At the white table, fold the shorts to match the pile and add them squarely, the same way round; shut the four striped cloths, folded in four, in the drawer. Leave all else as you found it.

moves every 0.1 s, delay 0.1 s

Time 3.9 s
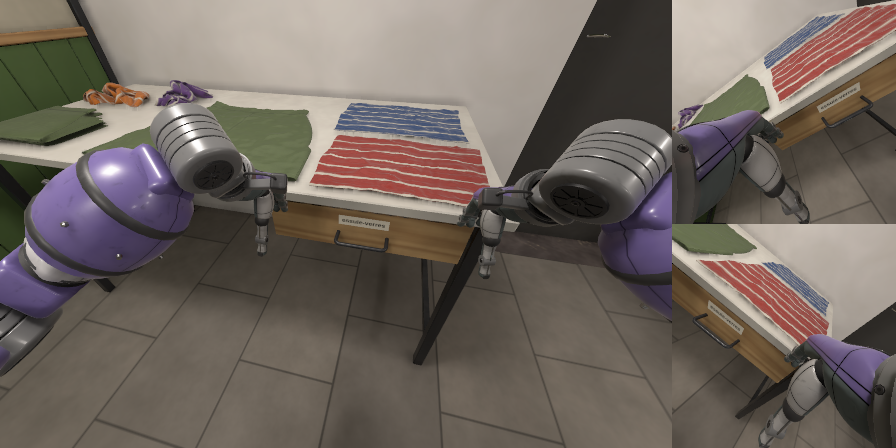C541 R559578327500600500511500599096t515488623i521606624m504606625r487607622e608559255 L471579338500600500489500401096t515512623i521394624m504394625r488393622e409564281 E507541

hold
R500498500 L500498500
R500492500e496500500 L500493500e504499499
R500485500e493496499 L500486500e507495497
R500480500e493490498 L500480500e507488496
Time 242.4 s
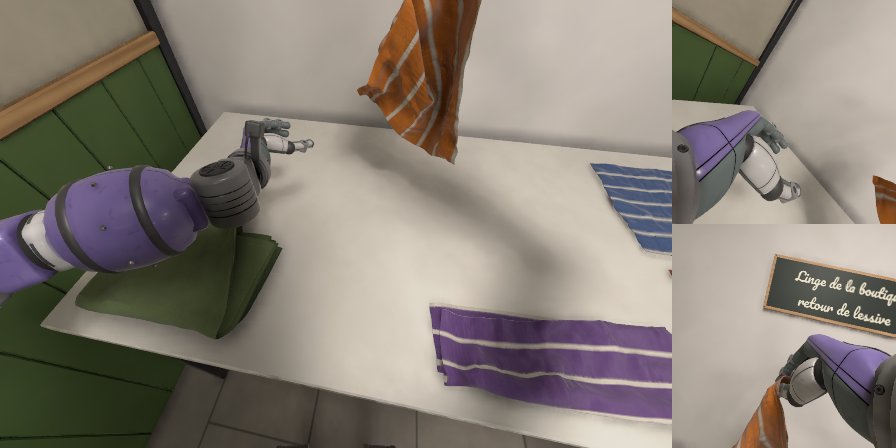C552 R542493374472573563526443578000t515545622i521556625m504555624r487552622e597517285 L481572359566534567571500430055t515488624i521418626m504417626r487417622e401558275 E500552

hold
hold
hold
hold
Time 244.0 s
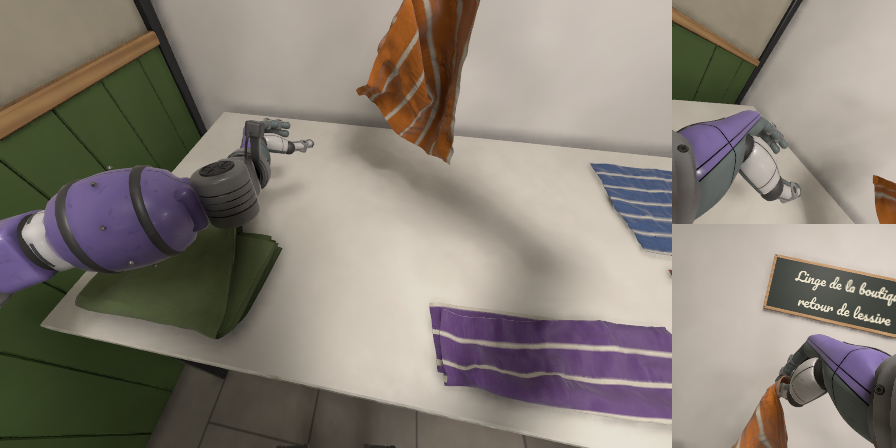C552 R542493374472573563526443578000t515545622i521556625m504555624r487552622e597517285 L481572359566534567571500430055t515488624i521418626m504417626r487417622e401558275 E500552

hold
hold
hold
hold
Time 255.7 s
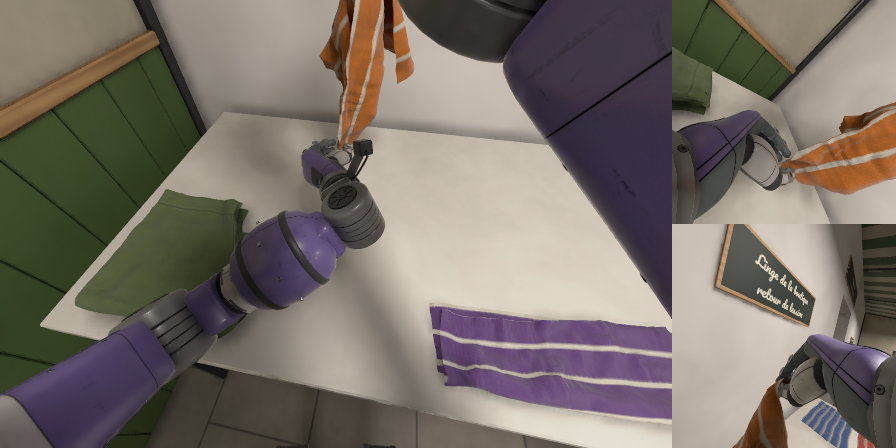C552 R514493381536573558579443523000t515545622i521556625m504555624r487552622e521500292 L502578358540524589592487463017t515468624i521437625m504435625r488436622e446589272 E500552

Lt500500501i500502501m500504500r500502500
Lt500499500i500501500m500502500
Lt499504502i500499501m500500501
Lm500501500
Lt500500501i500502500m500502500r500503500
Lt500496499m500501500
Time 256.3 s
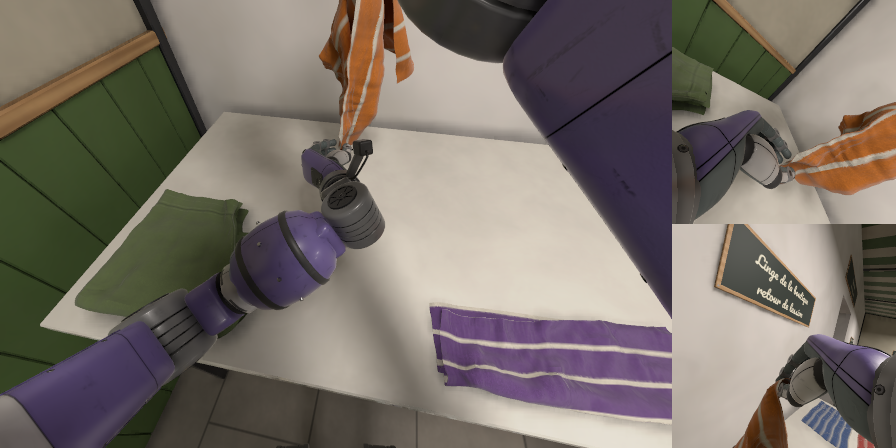C552 R514493381536573558579443523000t515545622i521556625m504555624r487552622e521500292 L502578358540524589592487463014t515467625i521438625m504438625r488438622e446589272 E500552

Lt501490497i500505498m500502499r500502500
Lt500497499i500501500m500501500
Lt500495499i500502500m500501500r500503500
Lt499503501i500499501
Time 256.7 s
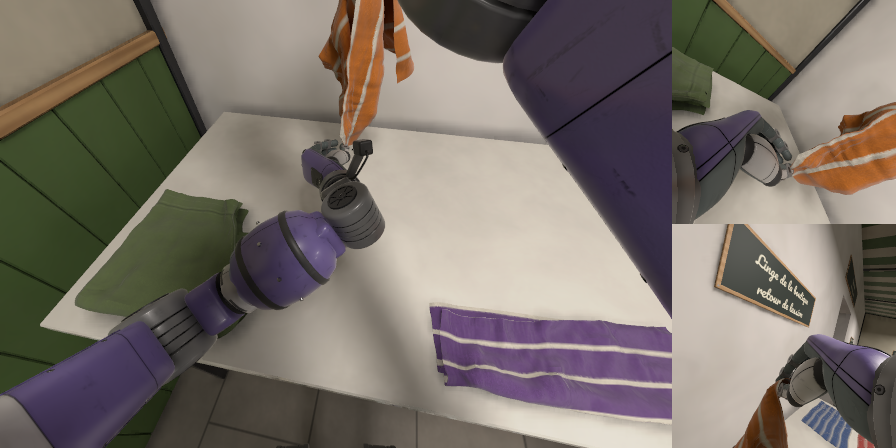C552 R514493381536573558579443523000t515545622i521556625m504555624r487552622e521500292 L502578358540524589592487463004t516461623i521443624m504440625r488441622e446589272 E500552

Lr500504500
Lt500496499i500503499m500502499
Lt501488496i499507498m500504499
Lt500501501i500501501m500501501r500499500
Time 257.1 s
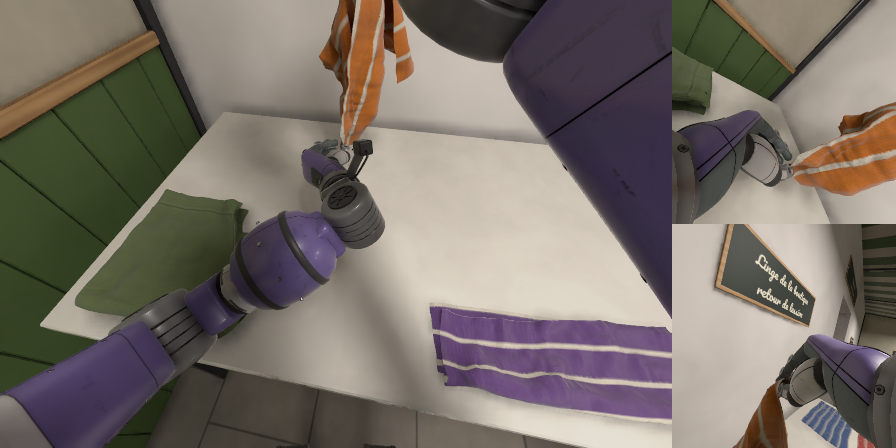C552 R514493381536573558579443523000t515545622i521556625m504555624r487552622e521500292 L502578358540524589592487463005t515462624i521443625m504441625r488445622e446589272 E500552

Lt500502501i500499501m500499501r500501500
Lt501495499i500504499m500501500r500502500
Lt502486495i500508497m500504498r500503500
Lt502485494i500509496m500505498
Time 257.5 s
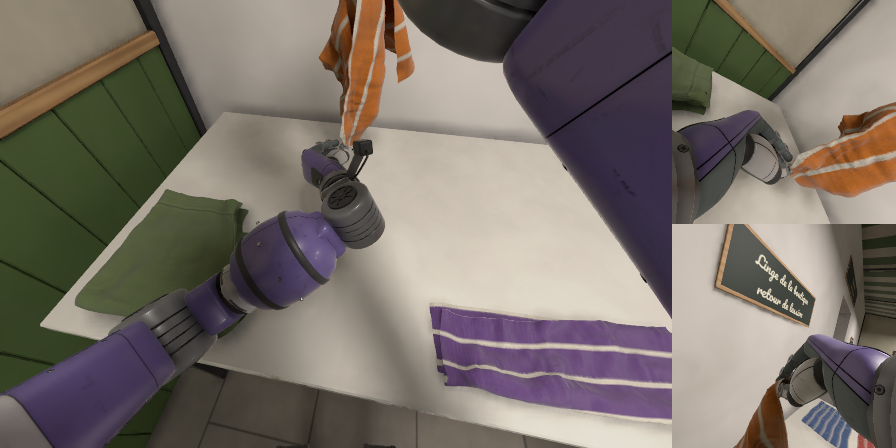C552 R514493381536573558579443523000t515545622i521556625m504555624r487552622e521500292 L502578358540524589592487463001t515459623i521444625m504442625r488446622e446589272 E500552

hold
hold
hold
hold
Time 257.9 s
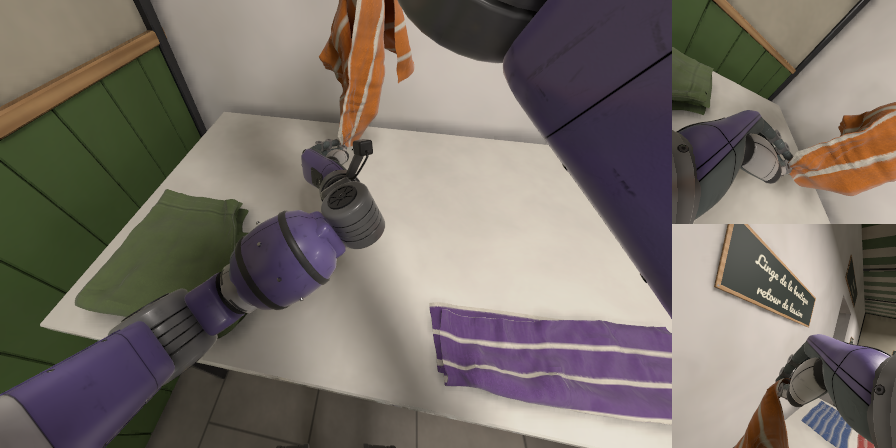C552 R514493381536573558579443523000t515545622i521556625m504555624r487552622e521500292 L502578358540524589592487463000t515457623i522444625m504445624r488448622e446589272 E500552

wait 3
R505500499500498500500 L498499501500501502500
R511502498500496500500 L496497501500503504500
R520505496499495501500e552497511 L494494503500506507500
R524508493498493501500e557497509 L492493504500508509500
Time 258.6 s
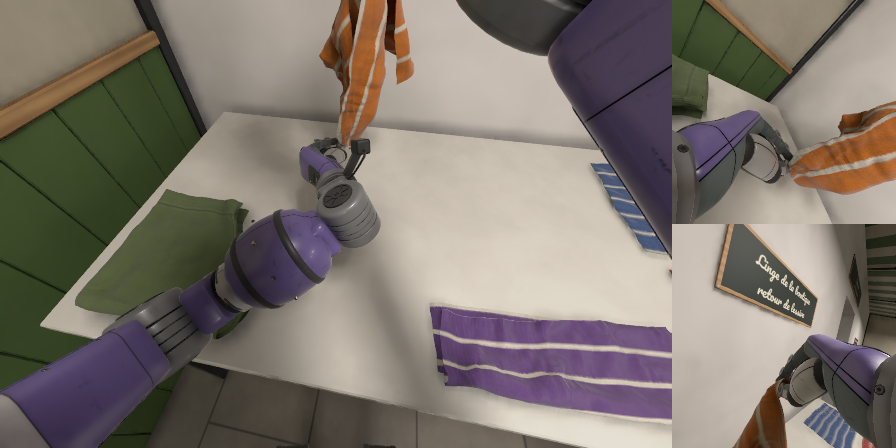C552 R517494381533573560578443526000t515545622i521556625m504555624r487552622e529500294 L501578359541526587591490460000t515457623i522444625m504445624r488448622e444589272 E500552

R526508492498492501500 L490492503500508509500
R526507492498492501500 L490492503500508509500
R525507493499492501500 L490492504501508509500
R524508493499492500500 L491491504501509510500
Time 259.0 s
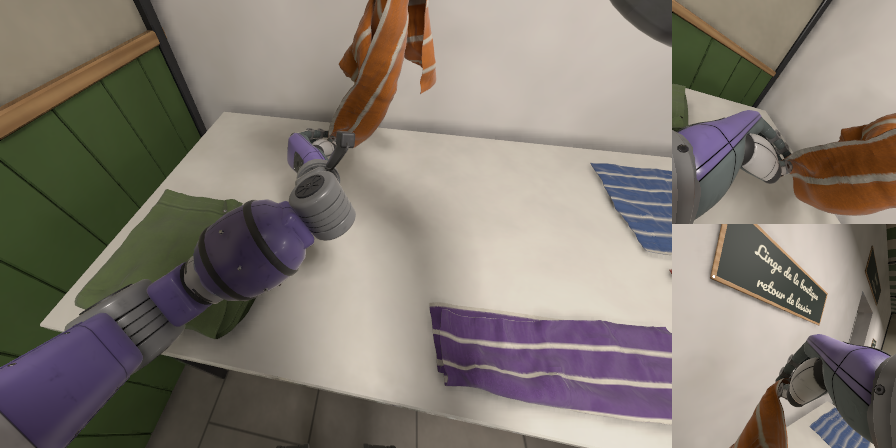C552 R528497377525574562575444536000t515545622i521556625m504555624r487552622e552500297 L497574360548532582586503449000t515457623i522444625m504445624r488448622e435586274 E500552

R524509492498491500500 L492490504500509510500
R524510492498491501500 L494488505500509510500e480484507
R524511492498492501500e538508490 L494488505500508510500e481483507
R524511493498492501500e538508488 L493488505500508510500e481483506
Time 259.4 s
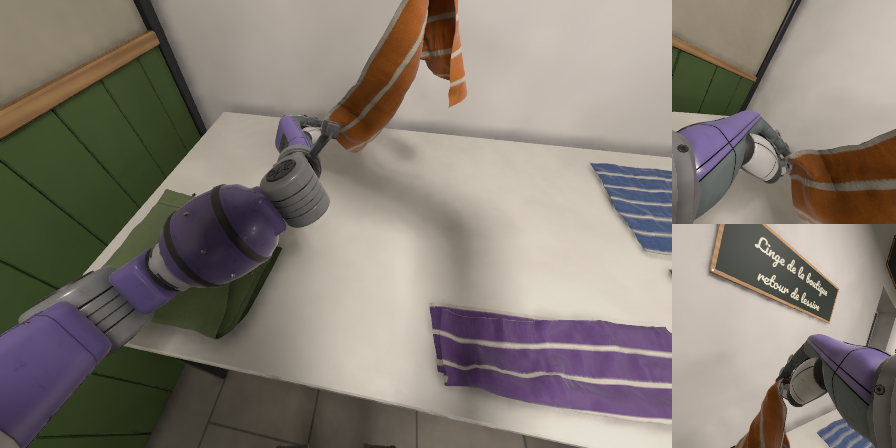C552 R538501374517576563570446547000t515545622i521556625m504555624r487552622e571505296 L494570362553539575577516438000t515457623i522444625m504445624r488448622e426580276 E500552

R522510493499491501500 L494488504500509509500
R523511492499491500500 L494488504500509509500
R522513492498492500500 L495487504500509510500
R521513492498492501500 L497486505500509510500
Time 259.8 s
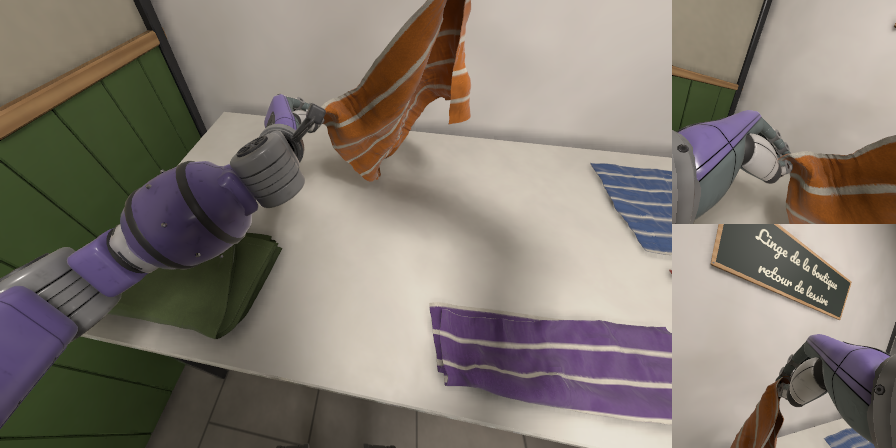C552 R548506371508577563563447557000t515545622i521556625m504555624r487552622e587509290 L491565363556547568565526429000t515457623i522444625m504445624r488448622e419573278 E500552

R521514492498491501500 L497485505500509510500
R521513492499491501500 L497486505500508510500
R520513492499492501500 L497485505500508510500
R520514492499492500500 L498484505500509510500
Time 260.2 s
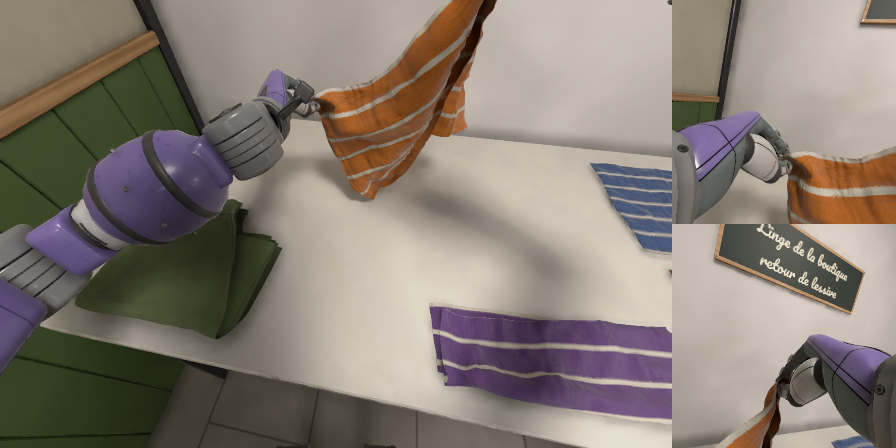C552 R556512367499578562556449565000t515545622i521556625m504555624r487552622e600515282 L490559365556556561551535421000t515457623i522444625m504445624r488448622e413565280 E500552

R519515492499491500500 L498484505500509510500e490476506
R518516492498491501500 L499484505500509510500e491476506
R518515492498491501500 L500483504500509510500e494477506
R518516493499491501500 L500482505500509510500e495478506
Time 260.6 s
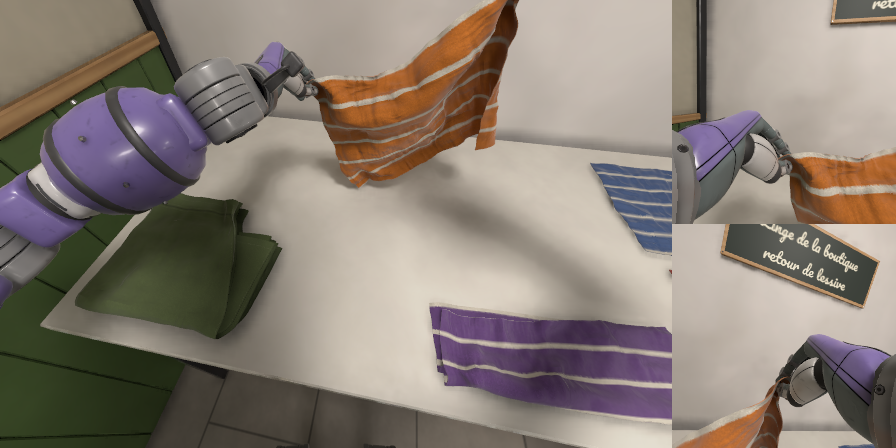C552 R564519364491579560547450573000t515545622i521556625m504555624r487552622e610521273 L489553367555565553534541415000t515457623i522444625m504445624r488448622e409556283 E500552

R518516492499491501500 L501482505500508510500e496477506
R516516492498491501500 L502483504500508509500
R515516492499492501500 L503481505500509509500
R514518492499492500500 L504482505500509510500
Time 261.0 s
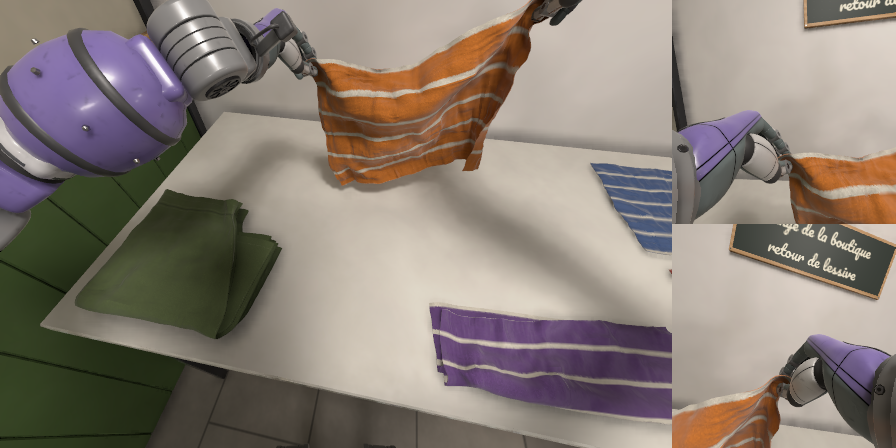C552 R571526360482580557537452580000t515545622i521556625m504555624r487552622e618524261 L490545369551572547516545412000t515456623i522444625m504445624r488448622e408546286 E500552

R513518493498491500500 L505481504500509510500
R513518493498491501500 L504482504500508510500
R511515494499493501500 L503485504500507508500
R508511496500495500500 L503489503500505505500
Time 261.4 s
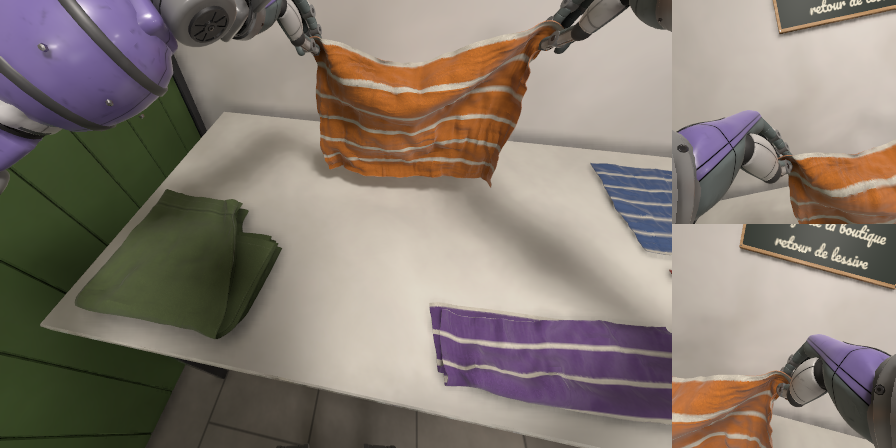C552 R576534357474581552527454585000t515545622i521556625m504555624r487552622e622527251 L491538371545580540498546411000t515456623i522444625m504445624r488448622e409537289 E500552

R504505498 L501494502500502503500
hold
L500500500500500500500
hold
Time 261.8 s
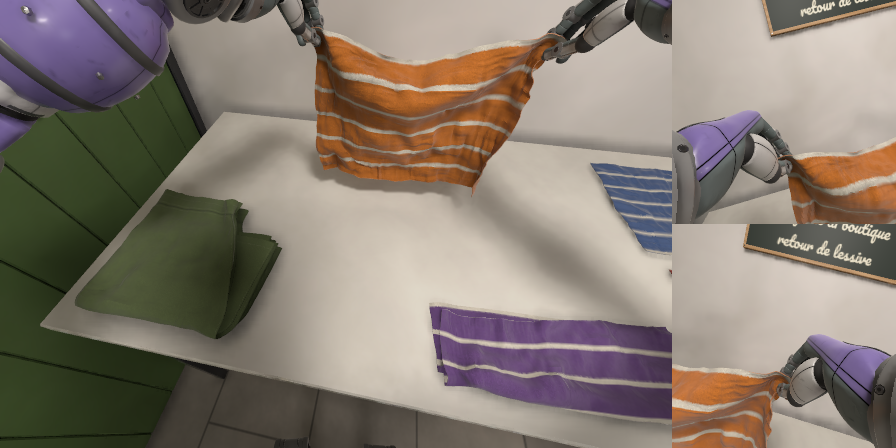C552 R578536356473581552524454585000t515545622i521556625m504555624r487552622e624527248 L492536371543581539494546411000t515456623i522444625m504445624r488448622e411533290 E500552

hold
hold
hold
B499497499
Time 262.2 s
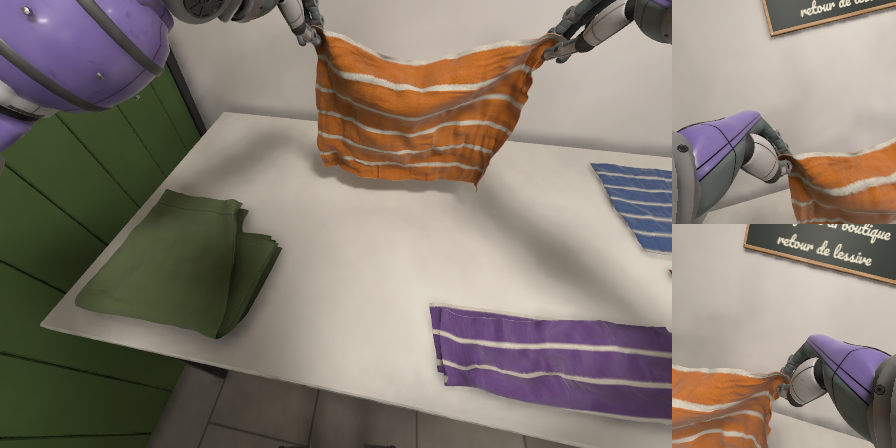C552 R578536356473581552524454585000t515545622i521556625m504555624r487552622e624527248 L492536371543581539494546411000t515456623i522444625m504445624r488448622e411533290 E500552

B497493498
B494488497
R502500499 B492483496
B490478495
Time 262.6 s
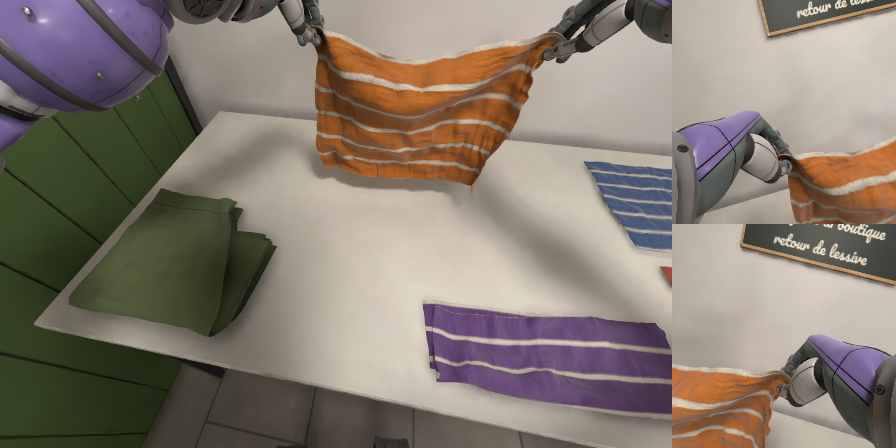C552 R578536356473581552524454585000t515545622i521556625m504555624r487552622e623527248 L492536371544581539494546411000t515456623i522444625m504445624r488448622e410533290 E500552

B489475493
B488472492
B486469492
B485466492
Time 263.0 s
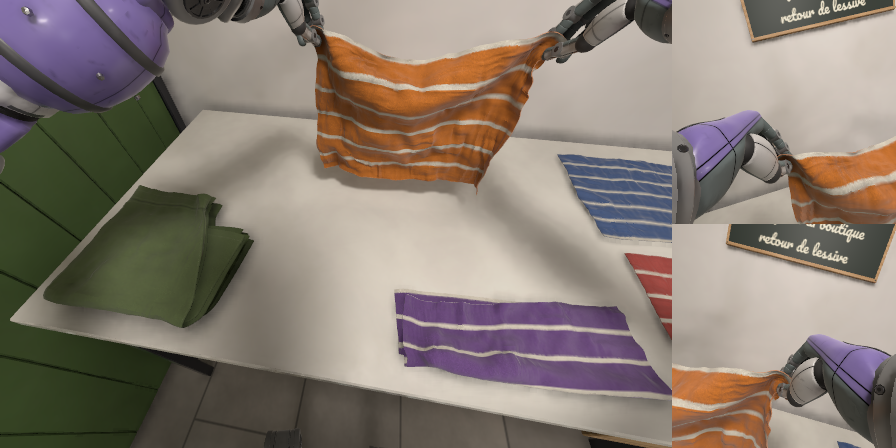C552 R578536356473581552524454585000t515545622i521556625m504555624r487552622e622527249 L492536371543581539494546411000t515456623i522444625m504445624r488448622e409533290 E500552

B484465491
B484464490
B483463490
B483464491
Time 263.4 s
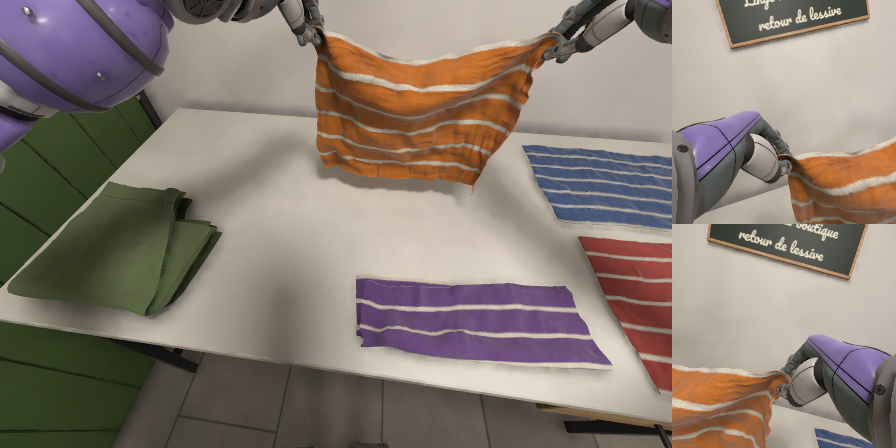C552 R578536356473581552524454585000t515545622i521556625m504555624r487552622e621527249 L492536371543581539494546411000t515456623i522444625m504445624r488448622e408533290 E500552

B484464491
B485466491
B485467491
B486469492
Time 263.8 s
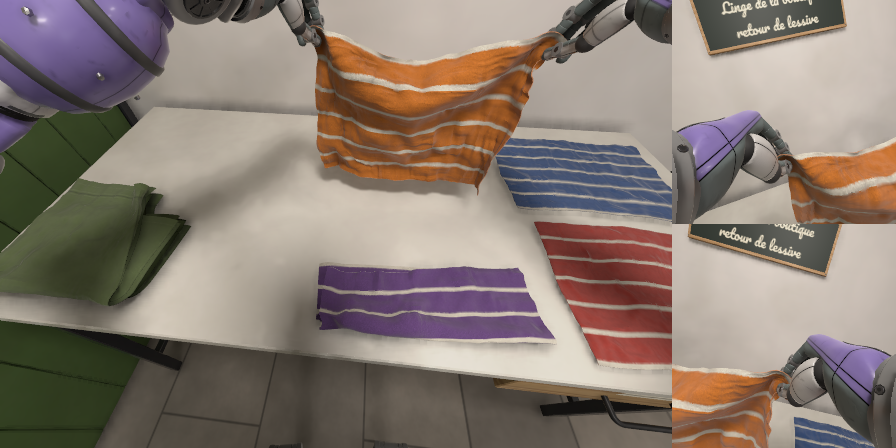C552 R578536356473581552524454585000t515545622i521556625m504555624r487552622e621527249 L492536371543581539494546411000t515456623i522444625m504445624r488448622e408533290 E500552

B488473493
B489477493
B491480494
B493484496
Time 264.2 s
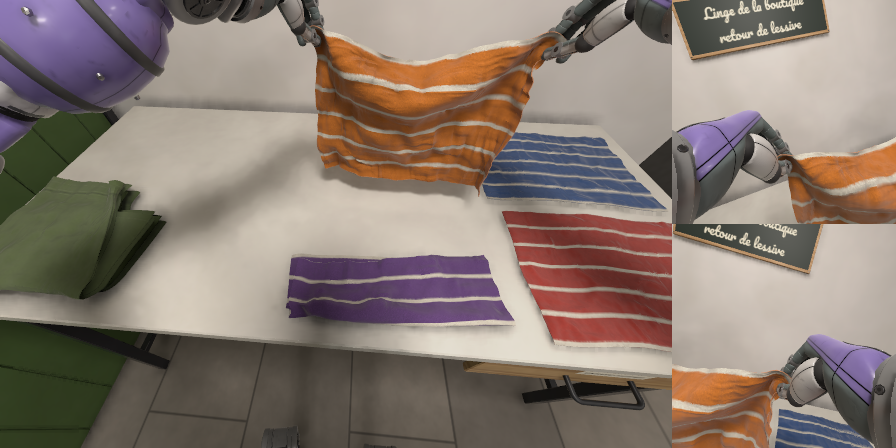C552 R578536356473581552524454585000t515545622i521556625m504555624r487552622e622527249 L492536371543581539494546411000t515456623i522444625m504445624r488448622e409533290 E500552

B495489498
B497494499
hold
hold
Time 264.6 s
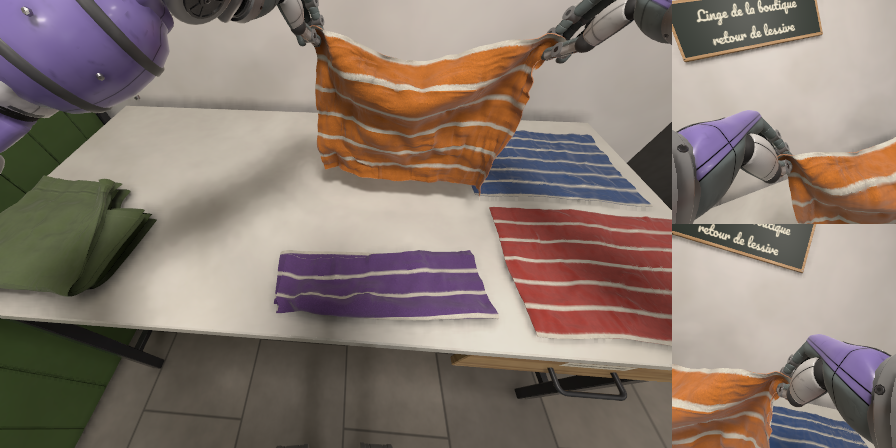C552 R578536356473581552524454585000t515545622i521556625m504555624r487552622e623527248 L492536371543581539494546411000t515456623i522444625m504445624r488448622e410533290 E500552

hold
L500500500
hold
hold
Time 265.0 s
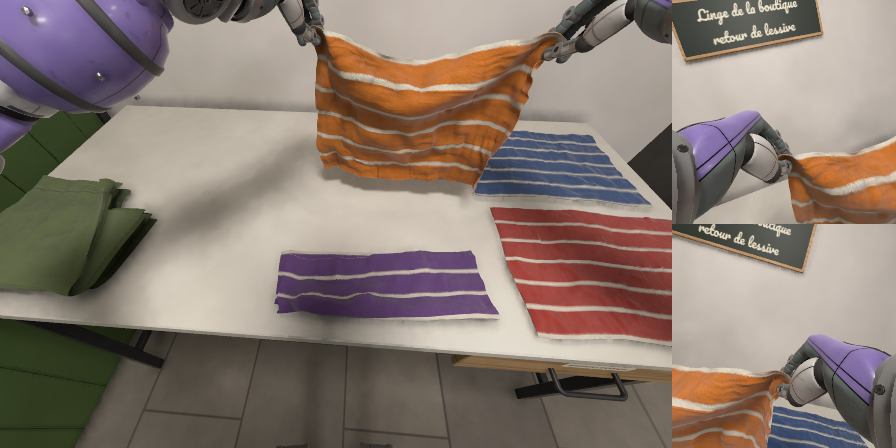C552 R578536356473581552524454585000t515545622i521556625m504555624r487552622e624527248 L492536371543581539494546411000t515456623i522444625m504445624r488448622e411533290 E500552

hold
hold
hold
hold
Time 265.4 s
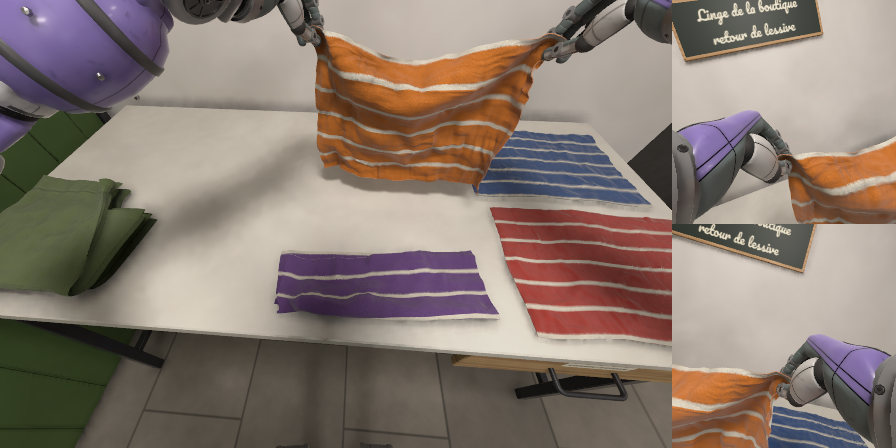C552 R578536356473581552524454585000t515545622i521556625m504555624r487552622e624527248 L492536371543581539494546411000t515456623i522444625m504445624r488448622e411533290 E500552

hold
hold
hold
hold
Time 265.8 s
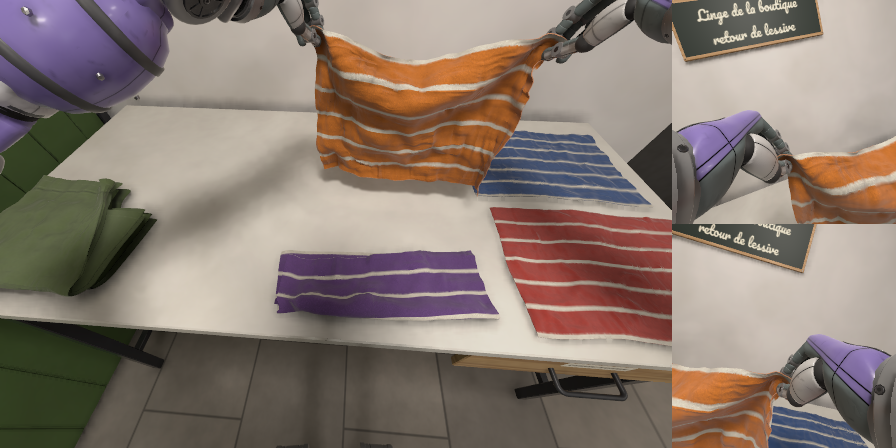C552 R578536356473581552524454585000t515545622i521556625m504555624r487552622e624527248 L492536371543581539494546411000t515456623i522444625m504445624r488448622e411533290 E500552

hold
hold
hold
hold
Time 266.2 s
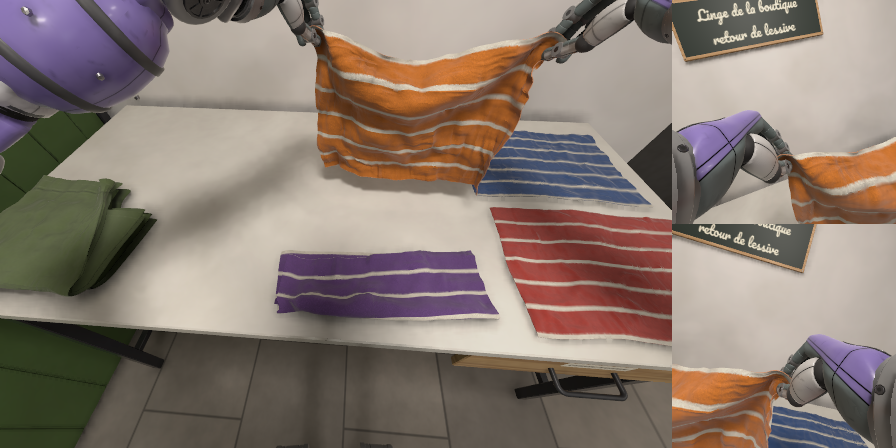C552 R578536356473581552524454585000t515545622i521556625m504555624r487552622e624527248 L492536371543581539494546411000t515456623i522444625m504445624r488448622e411533290 E500552

hold
hold
hold
hold
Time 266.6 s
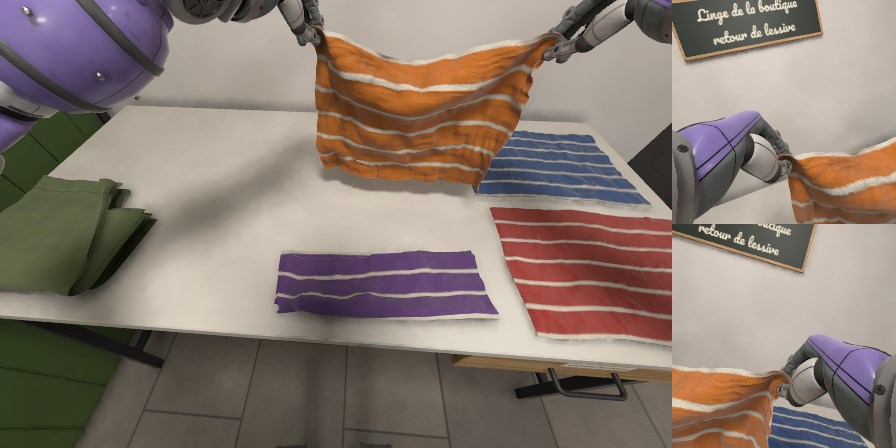C552 R578536356473581552524454585000t515545622i521556625m504555624r487552622e624527248 L492536371543581539494546411000t515456623i522444625m504445624r488448622e411533290 E500552

hold
hold
hold
hold
R499501506 L498501504500499500500
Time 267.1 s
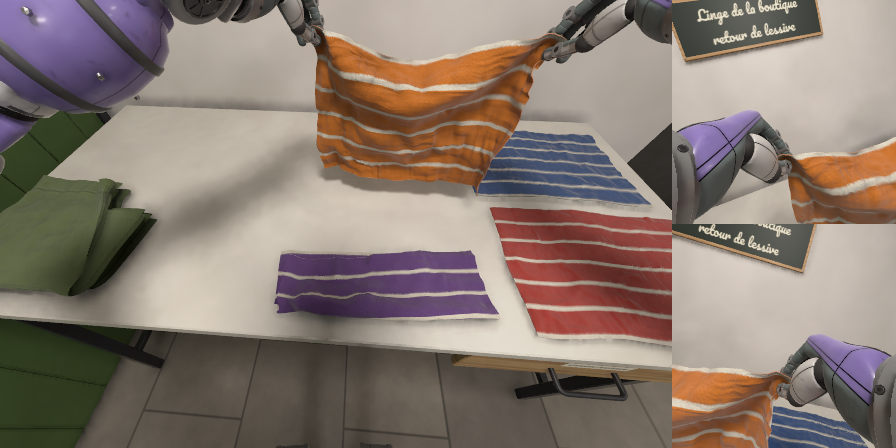C552 R578536356473581552524454585000t515545622i521556625m504555624r487552622e624527248 L492536371543581539494546411000t515456623i522444625m504445624r488448622e411533290 E500552

R498502512500499500500 L496502508
R496504520500498499500 L493504513500498501500
R496505525500497499500 L492505517500497501500
R495506527500497499500 L491506519500497501500
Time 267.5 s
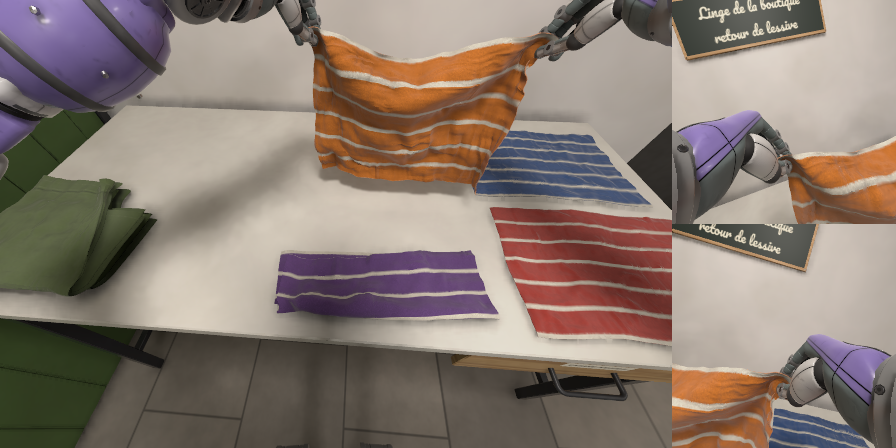C552 R577536361473581551523454586000t515545622i521556625m504555624r487552622e622528252 L490536374542581540495546411000t515456623i522444625m504445624r488448622e411534290 E500552

R495505527500497499500 L491506518500497501500
R495505527500497499500 L491505518500496501500
R495505528 L491505518500496501500
R496505528500498499500 L491505519501497501500
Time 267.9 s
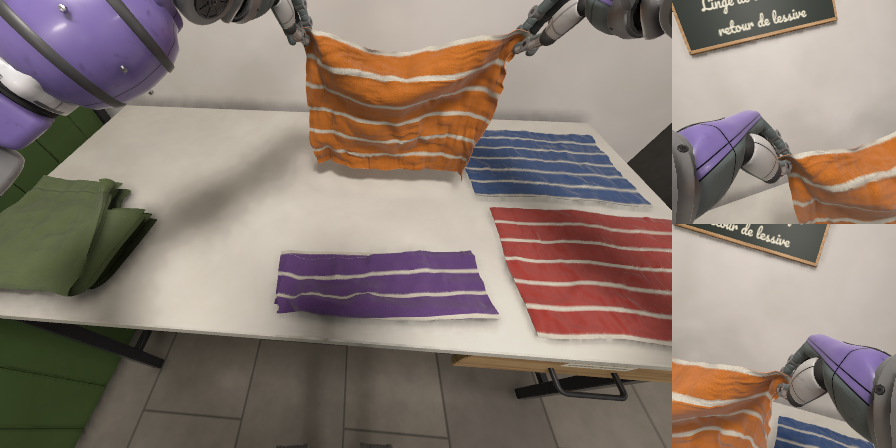C552 R575539373471582549518454587000t515545622i521556625m504555624r487552622e617529262 L486539382539582541499546411000t515456623i522444625m504445624r488448622e414534292 E500552

R496506526500497499500e487498520 L491507517501497501500
R497511519 L493512513500497501500
R498517511501499500500 L495517507500498500500e501505500
R500522504 L497522502e497508497
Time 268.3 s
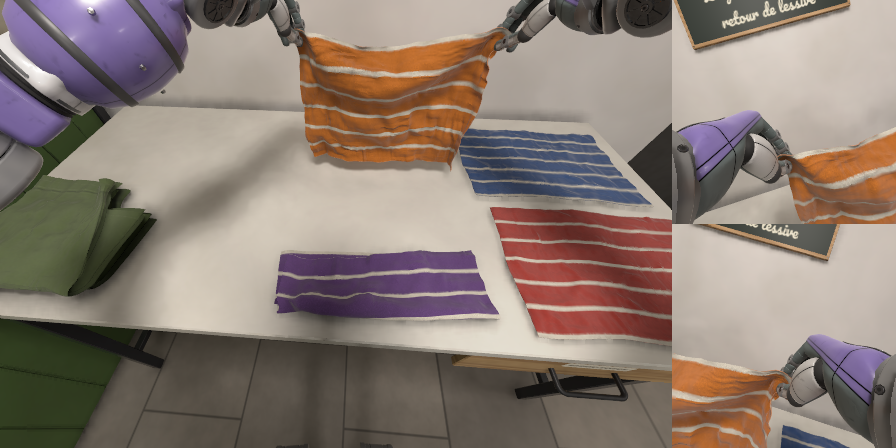C552 R573542383470583548514454588000t515545622i521556625m504555624r487552622e612529271 L482542390536583543502546411000t515456623i522444625m504445624r488448622e417535293 E500552

R501526499500500500500 L498525498
R500523490499500500500 L500523490
R499519482499500499500 L499518482499500501500
R498516477499500499500 L498516477498500501500
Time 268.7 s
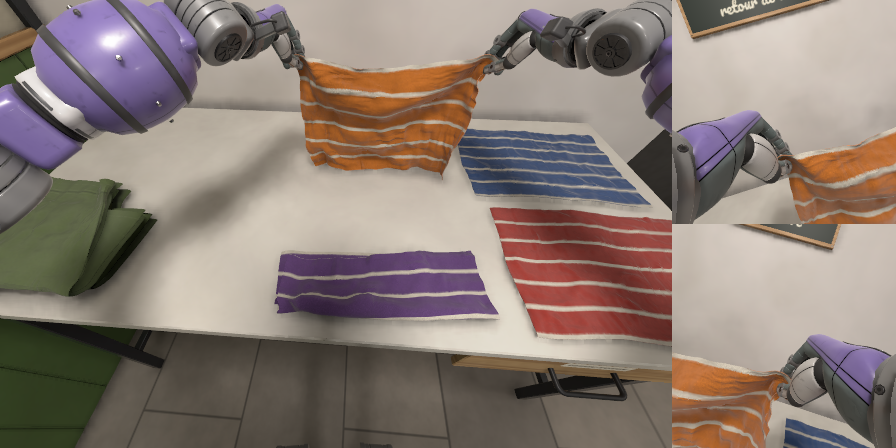C552 R573553383470583548514454588000t515545622i521556625m504555624r487552622e613533269 L482553389536582544503546411000t515456623i522444625m504445624r488448622e415540291 E500552

R498515476498500499500 L498516477498500501500
R499516477 L498516477498500501500
R498516478498500500500 L499515478498500501500
R498516477497499500500 L499516477498500501500
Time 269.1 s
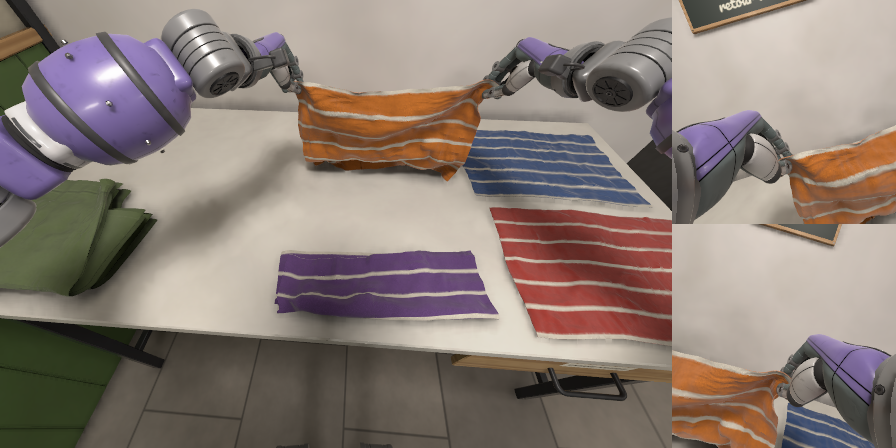C552 R572559373472584546513456589000t515545622i521556625m504555624r487552622e617535262 L481560379534584542502544410000t515456623i522444625m504445624r488448622e409545287 E500552

R498515476 L499515477498500501500e488504490
R499515476498500499500 L499515476498501501500
R498516477498500499500 L498516477498501501500
R498516477498500499500 L498516477498500501500
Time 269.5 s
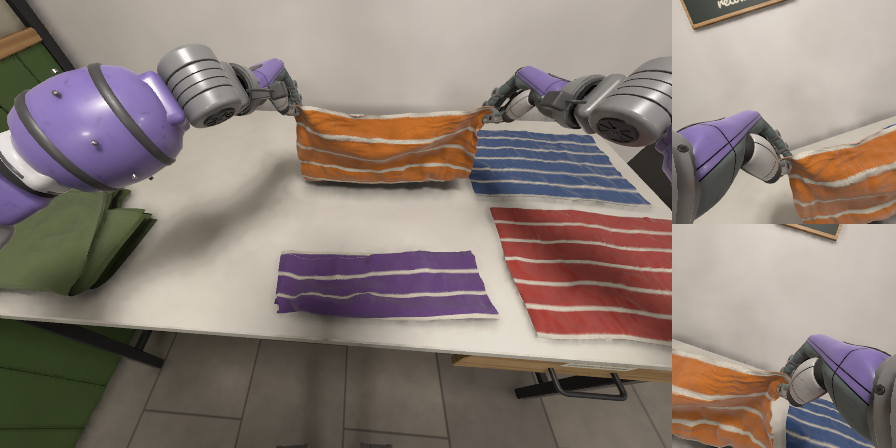C552 R571566363472585544513458590000t515545622i521556625m504555624r487552622e620536255 L480566369533585540501542409000t515456623i522444625m504445624r488448622e404547282 E500552

R498515477497499499500 L499515477497500501500
R499514476496499499500 L499514476496500502500
R498514476496500499500 L499514476496501502500
R498514476496500499500 L498514476496501501500
